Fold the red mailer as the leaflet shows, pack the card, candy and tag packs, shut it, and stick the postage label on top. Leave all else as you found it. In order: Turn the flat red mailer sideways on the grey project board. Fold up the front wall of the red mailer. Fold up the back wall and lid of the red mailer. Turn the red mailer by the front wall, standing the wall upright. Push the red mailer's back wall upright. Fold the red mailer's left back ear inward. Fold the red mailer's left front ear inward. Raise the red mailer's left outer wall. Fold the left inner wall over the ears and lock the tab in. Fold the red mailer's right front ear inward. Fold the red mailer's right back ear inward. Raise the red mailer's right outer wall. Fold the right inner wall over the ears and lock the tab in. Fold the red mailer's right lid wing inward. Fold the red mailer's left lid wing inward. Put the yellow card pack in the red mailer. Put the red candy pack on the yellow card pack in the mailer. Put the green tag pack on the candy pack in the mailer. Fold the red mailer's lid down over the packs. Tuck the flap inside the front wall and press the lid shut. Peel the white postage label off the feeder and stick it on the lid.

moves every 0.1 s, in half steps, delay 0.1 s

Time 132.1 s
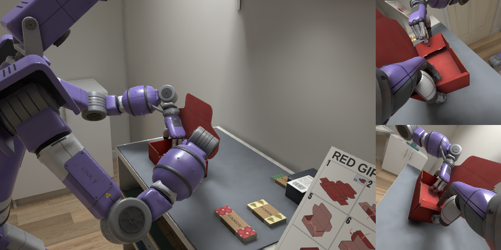C522 R505635491497596528488472595013t516528624i515568625m506543572r490540564e470619400 L488643533482598497446493584040t515483625i521428625m505427624r488431621e414606554

R504512495t500502500i501492499m500500499
R504512495t500503500
R504512495497500500500t500504499i501493498
R502508497496500499500t500505499i501492498m500500499r500501499
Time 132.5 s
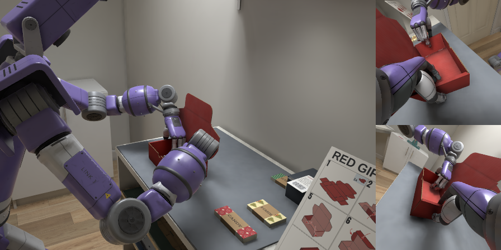C522 R506637490497596526487474596007t516532623i516563625m506543571r490540563e470619399 L488643533482598497446493584040t515483625i521428625m505427624r488432621e414606554

R500504500t500506499i501491498
R500504500t500505499i501491498m500500499
Rt500505498i501490497r500500499
R500500500t500506498i501488497m500500499 L500500500500500500500
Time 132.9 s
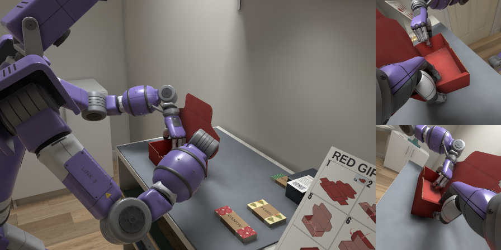C522 R506638490498597525487475596001t516536622i516561624m506543569r490541562e470619399 L488643533482598497446493584040t515482625i521428625m505427624r488432621e414606554

Rt501507498i502487496r500500499
Rt501509498i502487496m500501499 Lt500499500
Rt501512496i502487495r500500499 Lt500498499m499500500
Rt501513496i502485495m500500499
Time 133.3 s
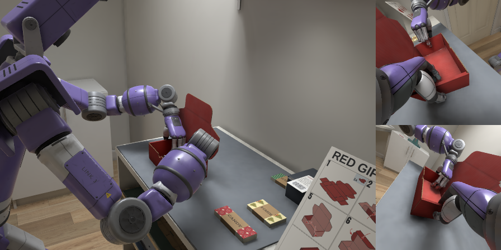C522 R506637490498597525487475596001t515536623i516559624m506544568r490541561e471619399 L488643533483598497446493584040t515482624i521428625m504426625r488431621e414606554

Rt502514495i503484494m500500499r500500499 Lt500498500
R501502498506500502500m500500498r500501498 L499506502500500503500
R502502497515500503500t502516494i502482493m500500497r500501498 L498512503502500504500
R501502496519500504500t502517493i502481492r500501498 L496514502m500500501
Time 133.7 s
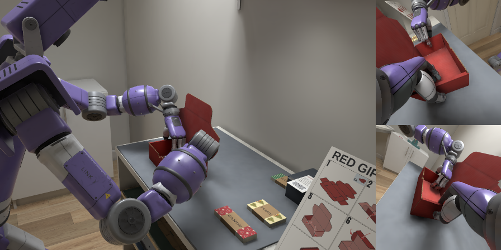C522 R506637490497596528487472595000t516536623i517559624m506544566r490542559e470619399 L488643533482598497446493584039t515481624i521428625m504426624r488431621e414606554

R502502497519502504500t502518493i503480492m500501498r500501498 L496514502502498504500
R502502497518502503500t503519492i504479491
R501500498516500502500t503520492i504478490
R501500498512500501500t503520491i504478490
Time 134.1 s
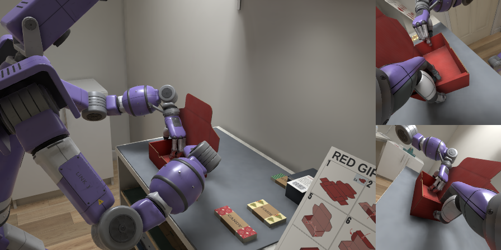C522 R506638489495591540489459591000t516539622i517556624m506545564r490543557e466622397 L488643533482598497446492584040t514482625i521428625m504426624r488432621e414606554

Rt502521491i503478490
R500498503t502522490i503477489
Rt503523490i504475488
Rt503525489i504475487
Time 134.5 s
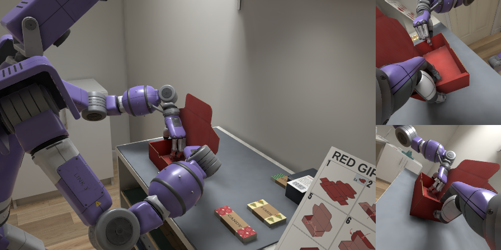C522 R506638489495590544489456589000t516539622i517556624m506545564r490543557e464623397 L488643533482598497446492584040t514482625i521428625m504426624r488432621e414606554

R502498501502500501500t504526488i505474487
R502500501504500501500t504527487i505473486m500500499
hold
R500500500504500501500
R500500500504500501500
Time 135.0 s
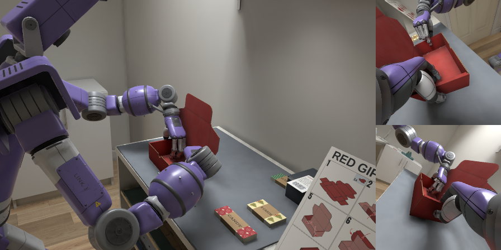C522 R506637489495589545489455588000t516539622i517555624m506545563r490543557e464623397 L488643533482598497446492584040t514482625i521428625m504427624r488432621e414606554

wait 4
R500498500
R499498502
hold
hold
R500498500506500502500
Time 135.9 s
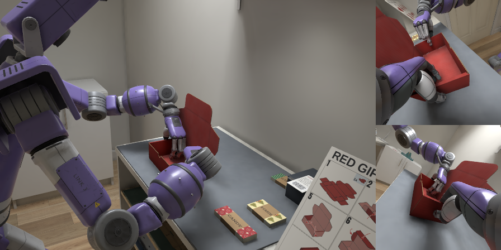C522 R506637489494589546489454588000t516539622i517555624m506545563r490543557e464623397 L488643533482598497446492584040t514482625i521428625m504427624r488432621e414606554

R500498500509500501500
R500498500509500501500
R503498500509500501500
hold
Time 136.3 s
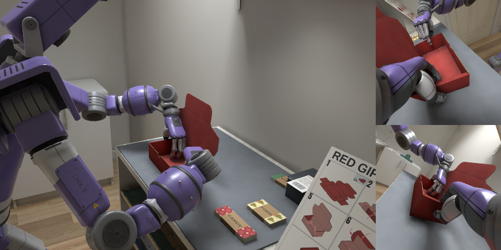C522 R506637489494587549489451586000t516539622i517556624m506545563r490543557e463624396 L488643533482598497446492584040t514482625i521428625m504427624r488432621e414606554

R502498501
hold
hold
R500498503491500499500t504520492i503479490r500500499
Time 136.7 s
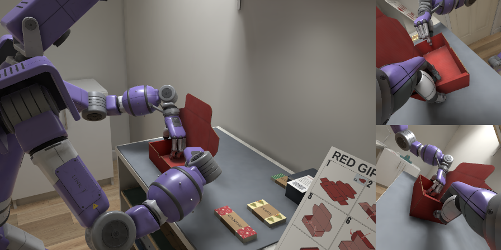C522 R506637489494586550489450586000t516539622i517556624m506545563r490543557e462624397 L488643533482598497446492584040t514482625i521428625m504427624r488432621e414606554

R499500504480500498500t504515494i503484493
R499502504477500498500t503511496i501488495
R498504506474500499500t501509497i499490496
R498508506471500496500t501507498i499492497
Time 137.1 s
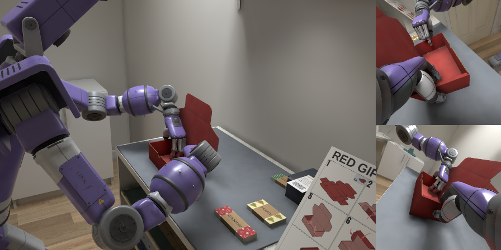C522 R506637489495594535488465593000t517538623i517556624m506545563r490543556e468620398 L488643533482598497446492584040t514482625i521428625m504427624r488432621e414606554

R500512507469500495500t502506499i500494498
R501516506472500497500t502505499i500495498
R501520506478502499500t502504499i500496498
R500520503487502498500i500496499
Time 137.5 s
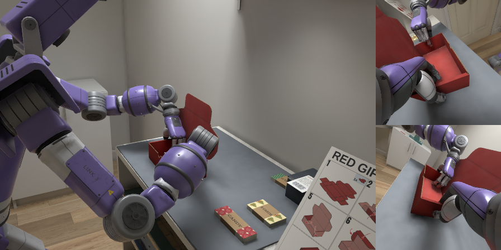C522 R506638490498599517488483598000t517538623i516556624m506545562r490543556e473617401 L488643533482598497446492584040t514482625i521428625m504427624r488432621e414606554

R502520501493500500500t501503499i500497499
L498514503
Rm500500502
Rt501504499i500498500r500500501
hold
Rt501503499
R500518500t500501500i500499500m500500501
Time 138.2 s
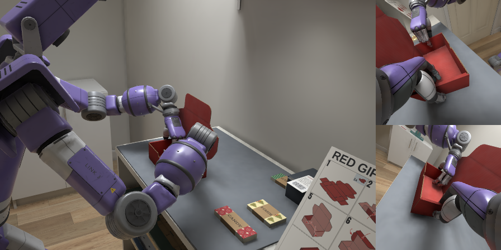C522 R506638490499599515488485598000t517537623i516556625m507545561r490543557e474616402 L488643533482598497446492584040t514482625i521428625m504427624r488432621e414606554

R500516500t500499500i500500499r500500499
R500512500t500499500i500501499
R501510498t500498500i500502500m500500501
R501508498t500498500i499503500
R500504500t500494500i499506500m500500502r500499502
R500500500t499487501i499513501m500499508r500499505
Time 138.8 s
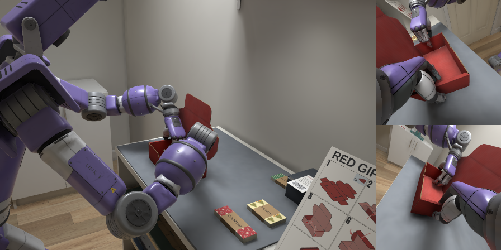C522 R506638490499599514488486598003t516534623i516559624m507545561r490543556e474616402 L488643533482598497446492584040t514482625i521428625m504427624r488432621e414606554

R502494501t499483501i499518501r500497506
R502480501t499481501i500519501m499499510r500498506
R502464501t500481500i500519500m499500508r500499505
R501444498496500499500t500485500i500514500m500500505
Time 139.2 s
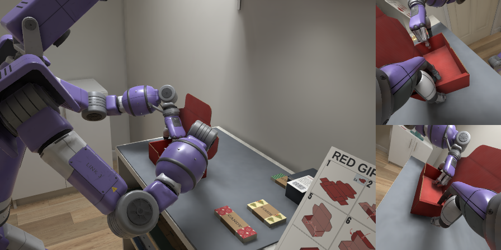C522 R506636490499599514488486598029t515517624i515577626m506544570r490540562e475615402 L488643533482598497446492584040t514482625i521428625m504427624r488432621e414606554

R503430492489502502500m500500501r500500502
R505442479487508511500
R510464465490516517500t500499500
R514482453491522523500
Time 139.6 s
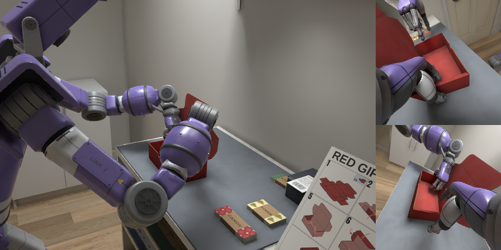C522 R506623487496600508490492599050t515502624i515591626m506544574r490540565e480610403 L488643533482598497446493584040t514482625i521428625m504427624r488432621e414606554

R513488451492522524500
R515488449492522524500
R514488453494520523500
R508492471495514514500
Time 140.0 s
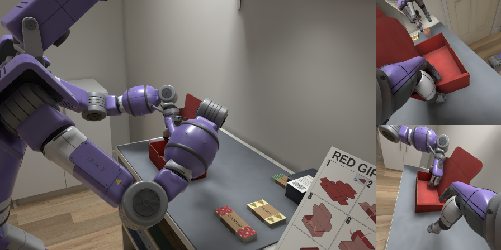C522 R508620477480598504508497600050t515502624i515591626m506544574r490540566e480607398 L488643533482598497446492584040t514482625i521428625m504427624r488432621e414606554

hold
R502502501
R502502501
hold
hold
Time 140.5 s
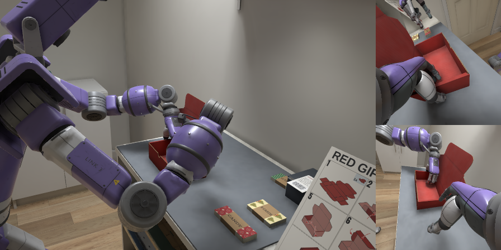C522 R509619473475597504514500599050t515502624i515591626m506544574r490540566e480606395 L488643533482598497446492584040t514482625i521428625m504427624r488432621e414606554

R502502501
hold
hold
R502502501
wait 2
Ri500501500m500500501
Rt500497500i502505500m500501512r500499505
Rt500492500i504510500m499509532r499502526
Rt500488499i505510499m498538546r498529551
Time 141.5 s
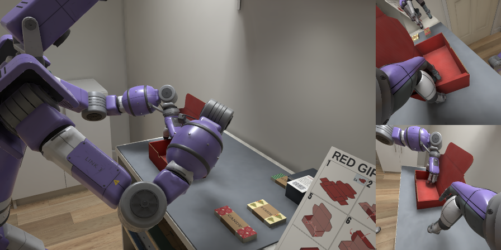C522 R509619473475597504514500599054t515500624i516595626m506543583r490539570e480606395 L488643533482598497446492584040t514482625i521428625m504427624r488432621e414606554

Rt500489498i504508498m498559535r498557548
Rm499551516r499556526
Rm500524501r500537504
Rm500509499r500518498
